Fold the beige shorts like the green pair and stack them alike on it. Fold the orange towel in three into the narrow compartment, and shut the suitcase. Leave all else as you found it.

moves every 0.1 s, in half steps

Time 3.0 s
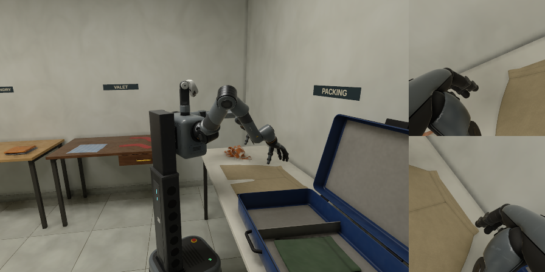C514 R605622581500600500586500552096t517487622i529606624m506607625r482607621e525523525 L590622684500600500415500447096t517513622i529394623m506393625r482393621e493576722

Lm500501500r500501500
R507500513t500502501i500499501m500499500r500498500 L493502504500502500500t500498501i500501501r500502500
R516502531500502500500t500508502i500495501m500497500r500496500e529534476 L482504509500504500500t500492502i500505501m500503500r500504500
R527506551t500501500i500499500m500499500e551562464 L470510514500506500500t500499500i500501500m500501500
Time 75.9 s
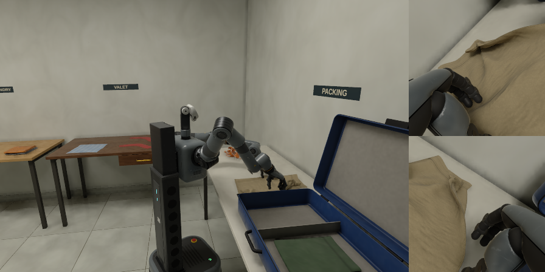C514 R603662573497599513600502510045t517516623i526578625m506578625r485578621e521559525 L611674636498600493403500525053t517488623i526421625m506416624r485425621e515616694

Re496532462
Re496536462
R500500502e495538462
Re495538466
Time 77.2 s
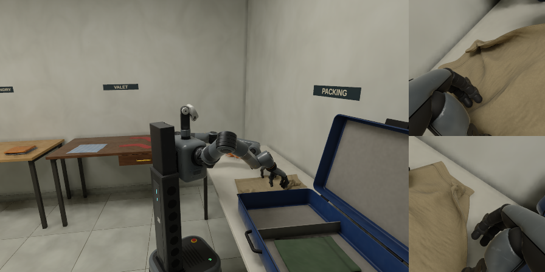C514 R609659578496599513599502513045t517516623i526578625m506578625r485578621e525574513 L611674636498600493403500525053t517488623i526421625m506416624r485425621e515616694

R553482555500488500500
R555486560500488500500
R555490562500488500500
R555492560500488498500
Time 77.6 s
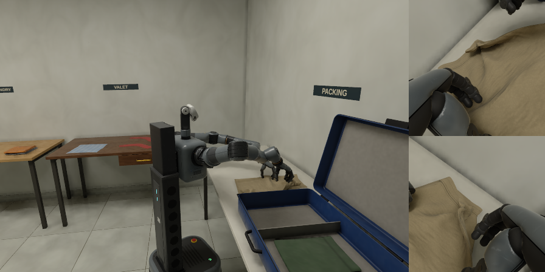C514 R620656590495599512597503522045t517516623i526578625m506578625r485578621e540586513 L611674636498600493403500525053t517488623i526421625m506416624r485425621e515616694

R552494559500488498500
R550496559500490498500
R546500560500490500500
R546502560500488500500
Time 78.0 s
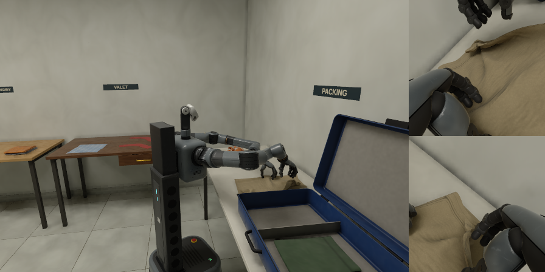C514 R631655603494599512595502530045t517516623i526578625m506578625r485578621e553600519 L611674636498600493403500525053t517488623i526421625m506416624r485425621e515616694

R545510565500488498500e554546548
R546518567500488498500
R544532569500486498500
R539546562500488500500
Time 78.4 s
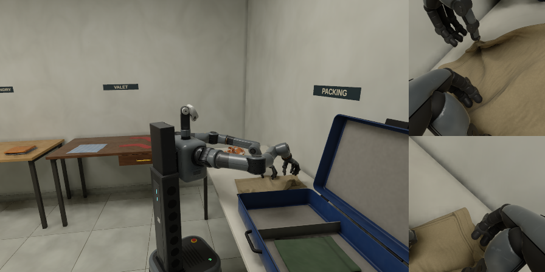C514 R640659617493599510592502540045t517516623i526578625m506578625r485578621e565610530 L611674636498600493403500525053t517488623i526421625m506416624r485425621e515616694

R528554545502492500500
R519554524501496498500
R511552510
R505546505
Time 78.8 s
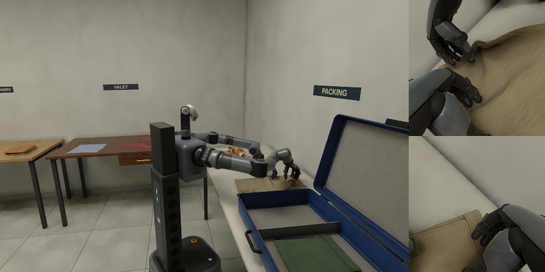C514 R645670623493599510590502543045t517516623i526578625m506578625r485578621e569617537 L611674636498600493403500525053t517488623i526421625m506416624r485425621e515616694

R502528501
hold
hold
hold
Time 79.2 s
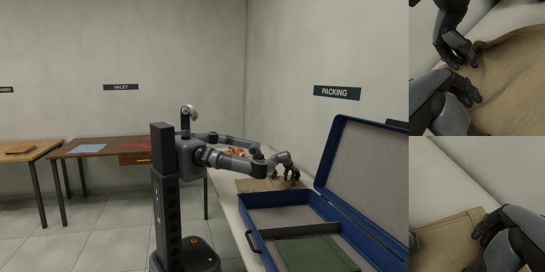C514 R645673623493599511590501543045t517516623i526578625m506578625r485578621e569619537 L611674636498600493403500525053t517488623i526421625m506416624r485425621e515616694

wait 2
R503504497 L496512507t500500501m500502500r500499500
R506504492 L493512512t500502500i500497500m500500501r500495500
R510502489 L491512515t500504500i501494500m500498500r499491500
R511502487r500501500 L490512517t499505500i501494500m500498500r499490500
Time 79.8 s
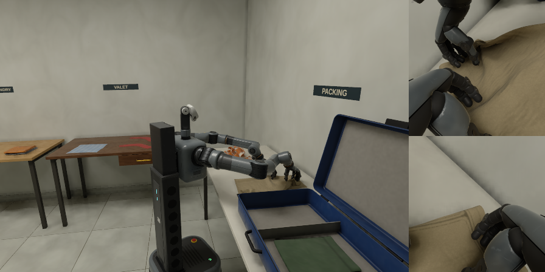C514 R646673622493599511590501543045t517516623i526578625m506578625r485578621e568619537 L610674637498600493403500525056t518489623i527418625m506414625r485421621e514616696

R511504487 L489512521t499505500i501495500r499492500
R513504484 L489512521i500496500r499494499
R513504484m500501500 L489512521t499503500
R512504482 L487512522m500506501
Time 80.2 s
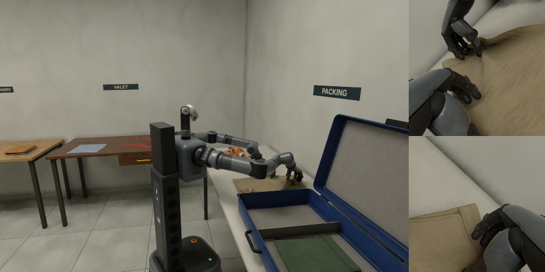C514 R648673619494599511590501543045t517516623i526578625m506577624r485578621e568618536 L608674640498600493403500525065t518492624i527413625m506409624r484412621e512616699

R513504484 L487512524t498502500m500507501r500499500
R513504484 L487512524t499497500i500502500m500502500r500504501
R513504484m500502500 L487512522t500491500i500505500m500503500r500505501
R512504482 L487512522t500486499i499508500m500504500
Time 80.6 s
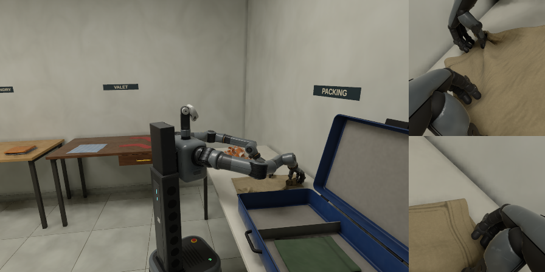C514 R650674615493599511590501543045t517516623i526578625m506578624r485579621e568618535 L606674643499600493403500525062t518490624i527414625m506409624r484413621e510615703

R513502484 L487512522t500487499m500505500r500504500
R513502484r500499500 L487512524t499493499i500505500m500506500r500505500
R513502484m500499500 L487512522i500503500m500506500r501507500
R513502484 L489510521t499501501i500503500m500506501
